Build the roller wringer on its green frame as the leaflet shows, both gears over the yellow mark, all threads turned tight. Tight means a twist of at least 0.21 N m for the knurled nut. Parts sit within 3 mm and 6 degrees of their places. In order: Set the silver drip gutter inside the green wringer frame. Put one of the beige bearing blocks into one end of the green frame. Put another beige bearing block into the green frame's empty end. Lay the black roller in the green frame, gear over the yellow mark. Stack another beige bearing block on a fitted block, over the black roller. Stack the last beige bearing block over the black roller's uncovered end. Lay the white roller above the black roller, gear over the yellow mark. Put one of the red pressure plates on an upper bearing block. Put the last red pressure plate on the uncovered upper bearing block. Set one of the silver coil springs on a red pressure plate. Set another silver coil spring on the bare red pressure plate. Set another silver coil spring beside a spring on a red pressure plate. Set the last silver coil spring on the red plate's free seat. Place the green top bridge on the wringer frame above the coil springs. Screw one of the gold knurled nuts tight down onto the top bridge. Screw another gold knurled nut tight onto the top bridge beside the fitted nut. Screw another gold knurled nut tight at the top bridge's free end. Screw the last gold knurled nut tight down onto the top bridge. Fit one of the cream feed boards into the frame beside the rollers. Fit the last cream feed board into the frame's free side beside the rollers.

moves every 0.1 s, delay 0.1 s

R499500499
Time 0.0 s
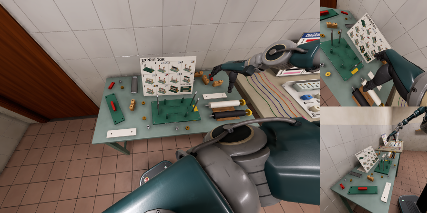C559 R573598344500600500449500586096t515488623i521606624m504606625r487607622l472604602e605506257 E470558

hold
Ri501500500r500489501l500498501
Ri502500500m501500500r500458494l502476507
Rm502500500r502436467l506446496
Rm502500500r503447447l507438468
Ri501500500r502475452l504460454
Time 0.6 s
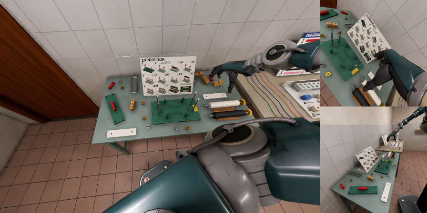C559 R573598344500600500449500586096t515488623i523606624m506606625r489544593l477552599e605506257 E470558

hold
Rl501500485
Rr500500498l501500497
Rl501500498 E491497
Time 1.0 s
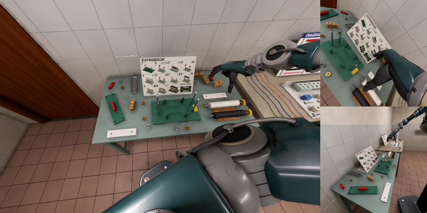C559 R573598344500600500449500586096t515488623i524605624m506606625r490540567l478539563e605506257 E470558

E471490
Rl501500498 E451483
Rl500500498 E446481
E460486
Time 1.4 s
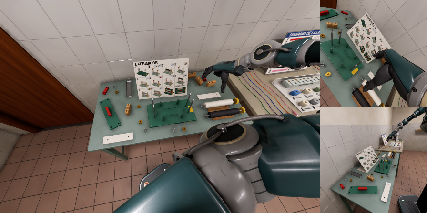C556 R559599352500600500438500579096t515488623i524605624m506606625r490540567l479539561e601507269 E463555

hold
hold
hold
hold
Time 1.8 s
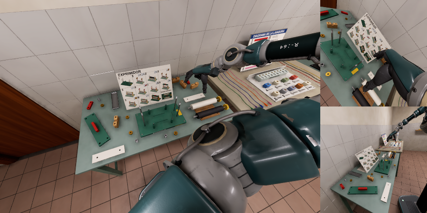C554 R546599357500600500430500572096t515488623i524605624m506606625r490540567l478539560e596508279 E456553

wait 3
R496500500501500501500
R488501503502499504500
R478503506504498508500e506514511
R469504511506498512500e507519516
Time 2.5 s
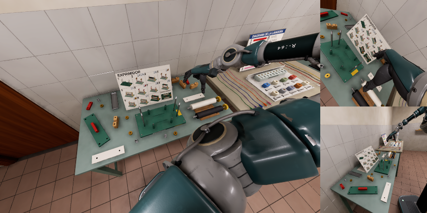C554 R542600358495600502429496571096t515488623i524605624m506606625r490540567l478539560e598510282 E456553

R461504514507499515500e509526520
R456504516509501517500e510533523
R452505518510503517500e508538527
R451507519509505516500e505542531
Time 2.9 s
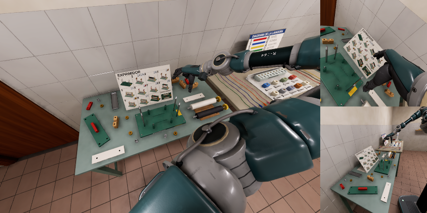C554 R522602366470594515435468569096t515488623i524605624m506606625r490540567l478539560e600522292 E456553

R452509518507508513500e500544534
R454512516504510509500e495544535
R458517511501511504500e490543535
R463518506498511499500e486538533
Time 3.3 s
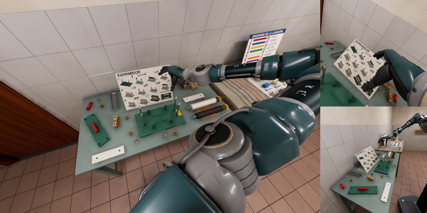C554 R504606373460588524448456573096t515488623i524605624m506606625r490540567l478539560e598540306 E456553

R468519500496510494500e484534530
R473519494493508490500e483529527
R478518488491506488500
R482517482490502486500
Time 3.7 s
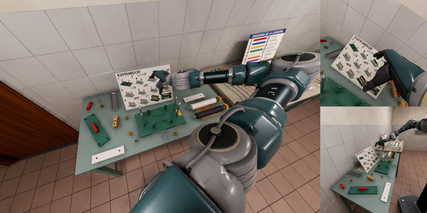C554 R490615372474594520455470584096t515488623i524605624m506606625r490540567l478539560e591553319 E456553

R485515477489499486500
R488511476490497487500
R490508477491496488500
R493506480493496490500
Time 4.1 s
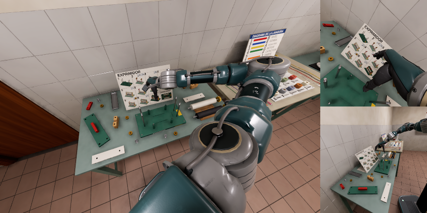C554 R486621362493600505448492585096t515488623i524605624m506606625r490540567l478539560e583559326 E456553

R496503485495496493500
R498501491497498496500
hold
hold
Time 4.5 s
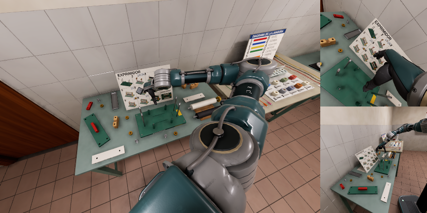C554 R485623358500600500445500583096t515488623i524605624m506606625r490540567l478539560e580560328 E456553

hold
hold
R500499498
R500499497
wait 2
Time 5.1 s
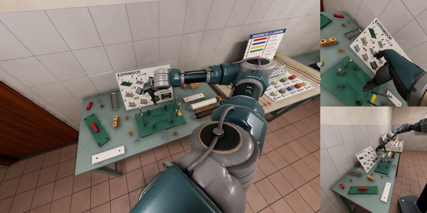C554 R485622357500600500445500583096t515488623i524605624m506606625r490540567l478539560e581560328 E456553

R499499498i500498501
R499495497500505500500t500506501i500492501m500494500
R498491496500512500500t500511501m500488500e493498506
R496487495501519500500t500508501m500488500
R494483494501524500500t500506500i500496500m500495500
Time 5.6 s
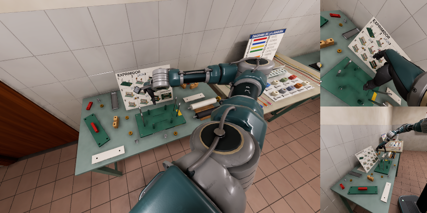C554 R484619357500600500459500591085t515497624i524597625m506596625r490540567l478539560e577560330 E456553

R494482493500527500500t500504501i500498500m500499500
R495481493501529500500t500515501i500493501m500495500r500501498l501501498
R495481493501528500500t500502500i500499500m500499500r500500499l501500499
R495483493500527499500t500509500i500496500m500495500r500500498l500500498
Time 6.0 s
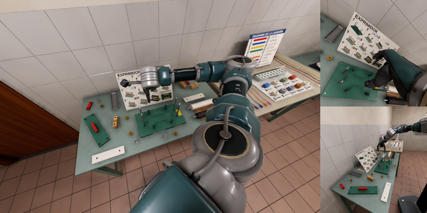C554 R482611354499600501500499600070t515507625i524592626m506592625r490540565l479539559e565563337 E456553

R495484494500524499500t500493499i500501499m500502500r500500501l500500501
R496487494501520499500
R497490495501515499500
R498493497500511500500i500501500e488495504
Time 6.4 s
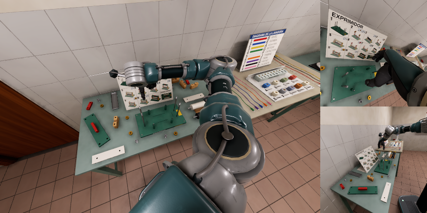C554 R481606353500600502530498595077t515501624i524593625m506594625r490540566l479539560e554565341 E456553

R499495498500506500500e496489503
R500497498500503500500e497491501
hold
hold
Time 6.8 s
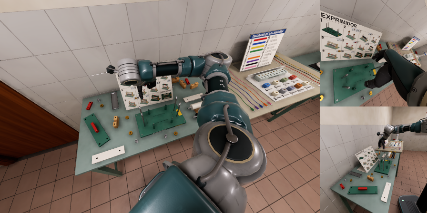C554 R480605353500600502536498593079t515500624i524593625m506594625r490540566l479539560e552562342 E456553

hold
hold
hold
B505500502
B514500504
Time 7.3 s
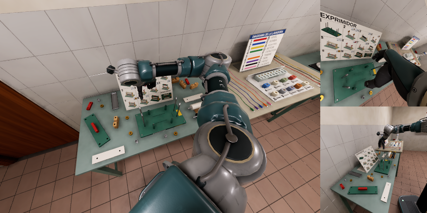C554 R480605353500600502536498593079t515500624i524593625m506594625r490540566l479539560e552563343 E456553

B525500507
B534500510
R497501501 B541500513
B546500514
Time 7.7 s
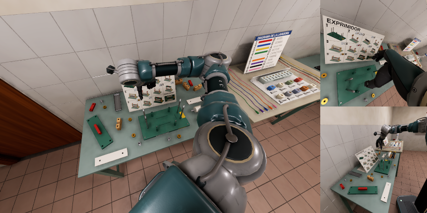C554 R480605353500600502536498593079t515500624i524593625m506594625r490540566l479539560e549563345 E456553

B548500515
B549500515
B547501514
B543501512
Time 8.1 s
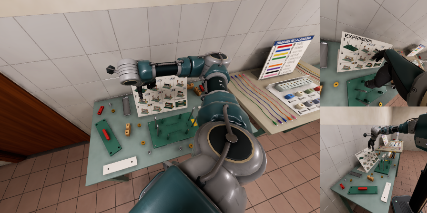C554 R480605353500600501536499593079t515500624i524593625m506594625r490540566l479539560e550563344 E456553

B537500511
B530500509
B521500507
B510500503
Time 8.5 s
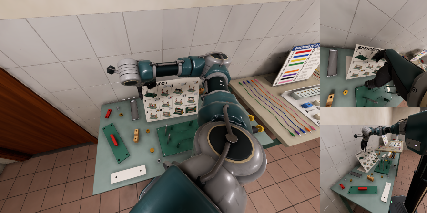C554 R481605352500600501536499593079t515500624i524593625m506594625r490540566l479539560e552562342 E456553

hold
hold
hold
hold
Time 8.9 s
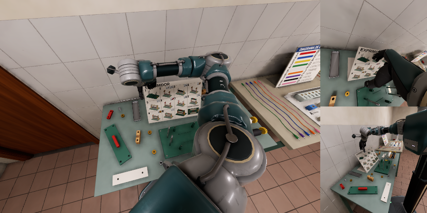C554 R481605352500600502536498593079t515500624i524593625m506594625r490540566l479539560e552563343 E456553

hold
hold
hold
hold
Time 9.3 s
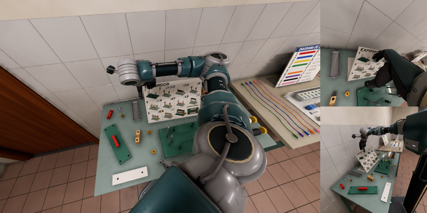C554 R480605353500600501536499593079t515500624i524593625m506594625r490540566l479539560e552563342 E456553

hold
R500503498
R499509499e501509500
R499516499e501518500
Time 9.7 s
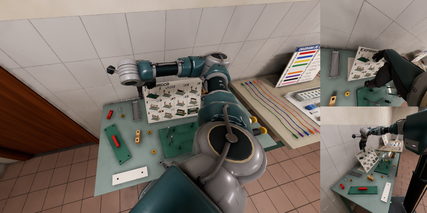C554 R480606353500600502536499593079t515500624i524593625m506594625r490540566l479539560e552563342 E456553

R500521498e501523500
R500525498e502524499
R500525498e502522499
R500522498e502520499
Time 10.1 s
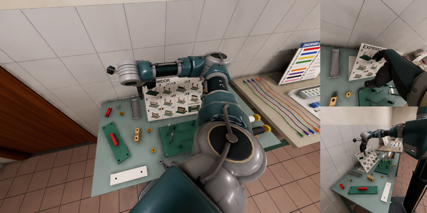C554 R480607353500600501536499593079t515500624i524593625m506594625r490540566l479539560e552564342 E456553

R500516499e502517500
R500518499e502519500
R500521498e501522500
R500521498e501523500
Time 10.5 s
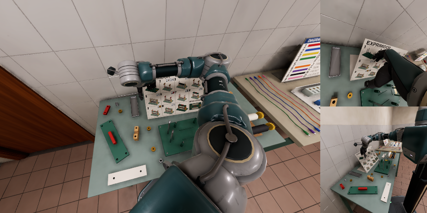C554 R480607353500600501536499593079t515500624i524593625m506594625r490540566l479539560e552564342 E456553

R500522498e502523499
R500519499e502519499
R500516498e502516500
R500517498e502518500
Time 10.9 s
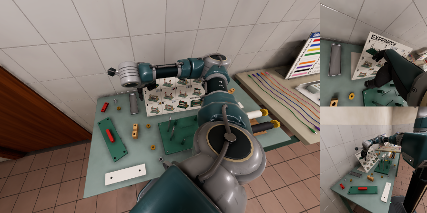C554 R480607353500600501536499593079t515500624i524593625m506594625r490540566l479539560e552563342 E456553

R500517499e502521500
R500514499e501519500
R500507499e502510500
Re501504499
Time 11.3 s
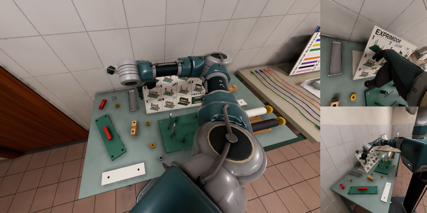C554 R480605353500600501536499593079t515500624i524593625m506594625r490540566l479539560e552562342 E456553

hold
hold
hold
hold
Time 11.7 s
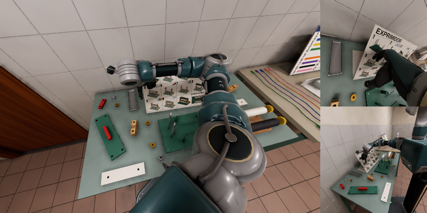C554 R480606353500600501536499593079t515500624i524593625m506594625r490540566l479539560e552563342 E456553

R489505494500505500500e485491505
R476511490500512500500e466484510
R463517493501519500500e444482510
R456523499501525499500e435486507
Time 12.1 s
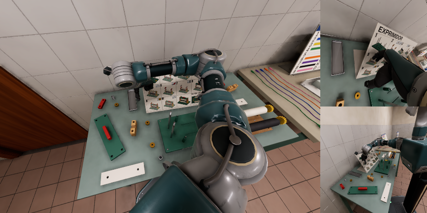C554 R473609351500600501547499588079t515500624i524593625m506594625r490540566l479539560e537558346 E456553

R455526510501527499500e434489502
R458526521501528500500
R464525529501528500500
R469526533500527500500
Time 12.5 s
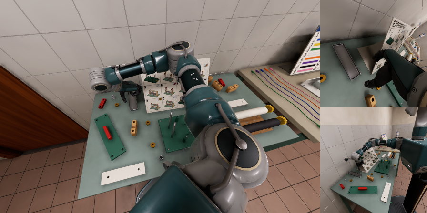C554 R455620357502600502578497562079t515500624i524593625m506594625r490540566l479539560e512558344 E456553

R480525535501524500500e453489487
R493524534501521500500
R501518529502517501500
R505522518500511501500
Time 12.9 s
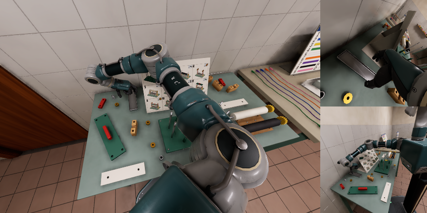C554 R448630372504600501595496532079t515500624i524593625m506594625r490540566l479539560e496558339 E456553

R504516510500506500500
R502511503
R500506499
hold
